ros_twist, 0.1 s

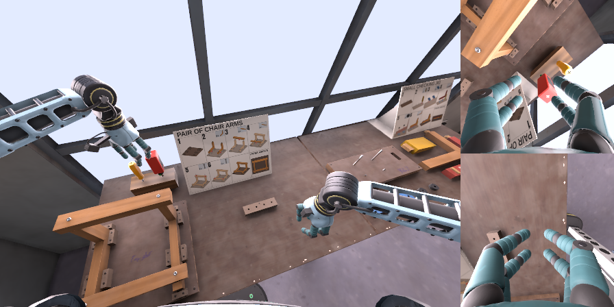R 319 -256 141, 0 0 -100, -98 -18 0, 20, tips 19 -18 131, 19 18 131, -19 18 131, -19 -18 131. L 484 312 294, 1 1 -100, 47 88 1, 48, tips 18 32 132, 19 -32 130, -19 -32 131, -19 32 131. Base. Head 0 49. Camera 130 1 708, 66 0 -75, 0 -100 0

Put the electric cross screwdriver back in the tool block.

right_twist: {linear: {x: 0.004, y: -0.001, z: -0.002}, angular: {x: 0.00, y: 0.00, z: 0.00}}
right_gripper: {position: 0.020}
right_thumb: {thumb_x: 0.000, thumb_y: 0.000, thumb_z: 0.000}
right_index: {index_x: 0.000, index_y: 0.000, index_z: 0.000}
right_middle: {middle_x: 0.000, middle_y: 0.000, middle_z: 0.000}
right_ring: {ring_x: 0.000, ring_y: 0.000, ring_z: 0.000}
left_twist: {linear: {x: 0.004, y: -0.001, z: -0.001}, angular: {x: 0.00, y: 0.00, z: 0.00}}
left_gripper: {position: 0.048}
left_thumb: {thumb_x: 0.000, thumb_y: 0.000, thumb_z: 0.000}
left_index: {index_x: 0.000, index_y: 0.000, index_z: 0.000}
left_middle: {middle_x: 0.000, middle_y: 0.000, middle_z: 0.000}
left_ring: {ring_x: 0.000, ring_y: 0.000, ring_z: 0.000}
cmd_vel: {linear: {x: 0.000, y: 0.000}, angular: {z: 0.00}}
head: {pan: 0.00, tilt: 0.00}
